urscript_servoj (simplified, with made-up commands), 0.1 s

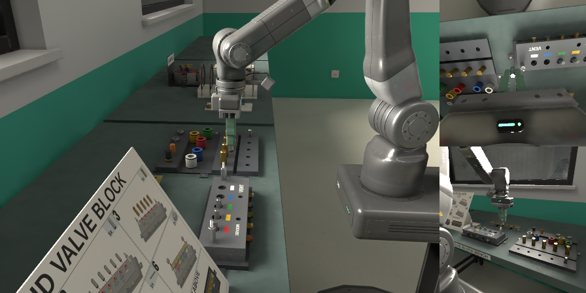R joints -14 24 99 0 57 15, 470 36 962, 0 -1 -100, 1 100 -1, 11. Torso joints 432. Base. Camera 413 902 1316, 9 -91 -40, -100 -9 -1
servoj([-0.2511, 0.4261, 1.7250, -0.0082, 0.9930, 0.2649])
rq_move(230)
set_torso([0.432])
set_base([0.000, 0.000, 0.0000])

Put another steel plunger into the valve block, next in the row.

servoj([-0.3576, 0.4657, 1.6833, -0.0003, 0.9943, 0.3668])
rq_move(255)
set_base([0.000, 0.000, 0.0002])
